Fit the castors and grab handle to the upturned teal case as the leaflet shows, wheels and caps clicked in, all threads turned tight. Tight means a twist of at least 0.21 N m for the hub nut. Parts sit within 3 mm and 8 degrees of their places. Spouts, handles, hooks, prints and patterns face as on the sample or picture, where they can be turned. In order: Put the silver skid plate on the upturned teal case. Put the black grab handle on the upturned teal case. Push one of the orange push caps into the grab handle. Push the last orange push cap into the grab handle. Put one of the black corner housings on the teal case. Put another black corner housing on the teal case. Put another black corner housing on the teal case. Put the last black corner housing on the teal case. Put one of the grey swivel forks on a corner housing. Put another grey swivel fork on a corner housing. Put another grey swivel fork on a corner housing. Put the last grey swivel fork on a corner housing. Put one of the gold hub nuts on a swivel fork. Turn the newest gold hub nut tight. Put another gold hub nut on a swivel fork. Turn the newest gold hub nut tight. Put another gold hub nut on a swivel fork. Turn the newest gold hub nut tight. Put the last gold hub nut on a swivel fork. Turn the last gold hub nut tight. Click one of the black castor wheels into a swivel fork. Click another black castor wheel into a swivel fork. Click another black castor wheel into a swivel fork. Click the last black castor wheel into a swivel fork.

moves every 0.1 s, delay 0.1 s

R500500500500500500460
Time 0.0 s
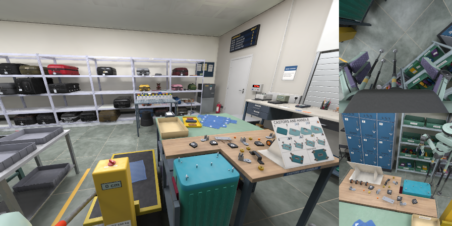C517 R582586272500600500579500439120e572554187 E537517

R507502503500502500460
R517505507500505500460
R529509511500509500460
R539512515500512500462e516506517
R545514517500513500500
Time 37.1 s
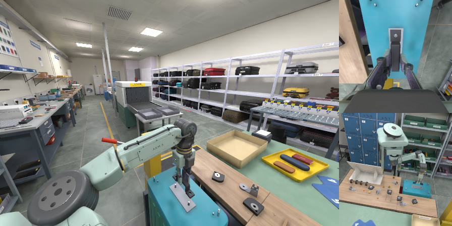C517 R515610352500600500415500447021e444567298 E537517

R499515502
R499518502
R499515501
R499510500
R500506500
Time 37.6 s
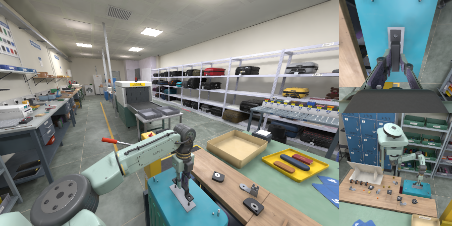C517 R514617352500600500415500447021e443570298 E537517

hold
hold
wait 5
R500505500e499500499
R500511499e499501499
R499513499
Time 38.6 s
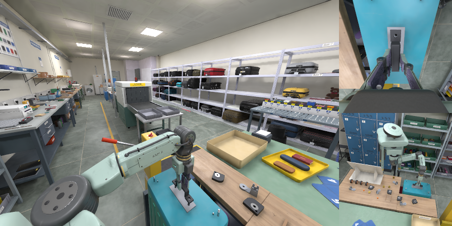C517 R514618352500600500415500447021e443571299 E537517

R499511500
R500511500
R501511500
R500508500
R500503500
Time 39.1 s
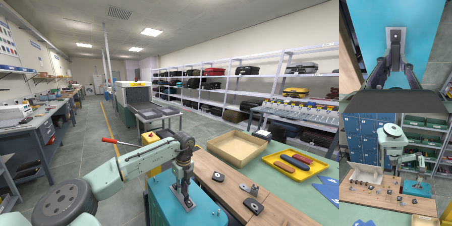C517 R514625352500600500415500447021e442574298 E537517

hold
hold
hold
R500500500500500500512
hold
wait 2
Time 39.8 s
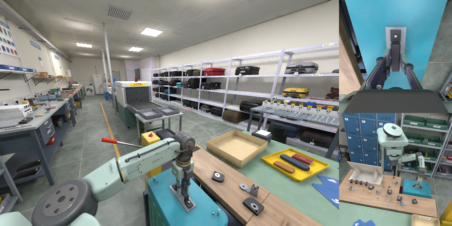C517 R514625352500600500415500447022e442575299 E537517

hold
hold
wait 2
R501487499
R505476495500500500503
R519475484e508483503
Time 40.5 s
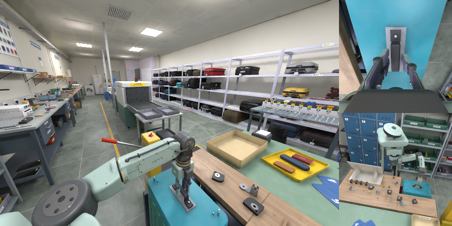C517 R514624352500600500415500447033e442574298 E537517

R533485472e511483506
R542492465e516485511
R543496464e517489513
R544498464e520490516
R544499463e523489517
